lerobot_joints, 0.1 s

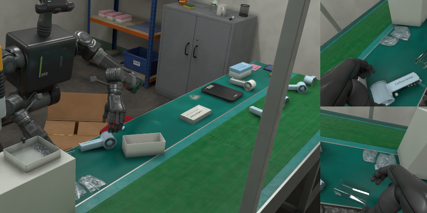R joints 5 42 12 136 47 -81 47, 419 -270 72, 10 43 -90, 98 -22 0, 59, tips 15 10 124, 23 84 125, 6 84 125, -10 40 66, -22 39 60. L joints 66 25 -54 113 49 -82 46, 486 -8 106, -11 -21 -97, -89 46 0, 75, tips 15 -2 124, 21 -92 125, 4 -92 125, -12 -93 122, -27 -94 108. Torso joints 172. Camera 1546 -1152 965, -51 74 -43, 79 61 10
{"right_j1.pos": 5.3, "right_j2.pos": 41.9, "right_j3.pos": 11.6, "right_j4.pos": 136.1, "right_j5.pos": 47.5, "right_j6.pos": -81.0, "right_j7.pos": 47.3, "right_grip.pos": 62, "right_thumb_x.pos": 15.1, "right_thumb_y.pos": 9.6, "right_thumb_z.pos": 124.3, "right_index_x.pos": 23.5, "right_index_y.pos": 83.8, "right_index_z.pos": 125.4, "right_middle_x.pos": 6.1, "right_middle_y.pos": 84.5, "right_middle_z.pos": 125.1, "right_ring_x.pos": -10.1, "right_ring_y.pos": 40.0, "right_ring_z.pos": 66.4, "right_little_x.pos": -21.6, "right_little_y.pos": 39.2, "right_little_z.pos": 59.6, "left_j1.pos": 65.6, "left_j2.pos": 25.0, "left_j3.pos": -53.9, "left_j4.pos": 112.8, "left_j5.pos": 49.2, "left_j6.pos": -82.1, "left_j7.pos": 45.5, "left_grip.pos": 78, "left_thumb_x.pos": 15.1, "left_thumb_y.pos": -1.7, "left_thumb_z.pos": 124.2, "left_index_x.pos": 21.0, "left_index_y.pos": -91.7, "left_index_z.pos": 125.2, "left_middle_x.pos": 4.1, "left_middle_y.pos": -91.6, "left_middle_z.pos": 125.3, "left_ring_x.pos": -12.4, "left_ring_y.pos": -92.6, "left_ring_z.pos": 121.6, "left_little_x.pos": -27.3, "left_little_y.pos": -93.6, "left_little_z.pos": 107.6, "t1.pos": 172.1}

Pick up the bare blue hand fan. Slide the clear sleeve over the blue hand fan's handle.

{"right_j1.pos": 5.6, "right_j2.pos": 39.7, "right_j3.pos": 7.2, "right_j4.pos": 135.5, "right_j5.pos": 42.6, "right_j6.pos": -79.2, "right_j7.pos": 47.6, "right_grip.pos": 62, "right_thumb_x.pos": 15.3, "right_thumb_y.pos": 9.7, "right_thumb_z.pos": 124.2, "right_index_x.pos": 23.5, "right_index_y.pos": 84.0, "right_index_z.pos": 125.4, "right_middle_x.pos": 6.4, "right_middle_y.pos": 84.4, "right_middle_z.pos": 125.0, "right_ring_x.pos": -10.2, "right_ring_y.pos": 40.1, "right_ring_z.pos": 66.0, "right_little_x.pos": -20.8, "right_little_y.pos": 39.5, "right_little_z.pos": 59.4, "left_j1.pos": 63.2, "left_j2.pos": 25.9, "left_j3.pos": -54.4, "left_j4.pos": 112.0, "left_j5.pos": 47.6, "left_j6.pos": -79.4, "left_j7.pos": 44.7, "left_grip.pos": 78, "left_thumb_x.pos": 15.2, "left_thumb_y.pos": -1.5, "left_thumb_z.pos": 123.9, "left_index_x.pos": 21.0, "left_index_y.pos": -91.8, "left_index_z.pos": 125.0, "left_middle_x.pos": 4.1, "left_middle_y.pos": -91.5, "left_middle_z.pos": 125.3, "left_ring_x.pos": -12.5, "left_ring_y.pos": -92.2, "left_ring_z.pos": 121.6, "left_little_x.pos": -27.1, "left_little_y.pos": -93.7, "left_little_z.pos": 107.7, "t1.pos": 172.0}
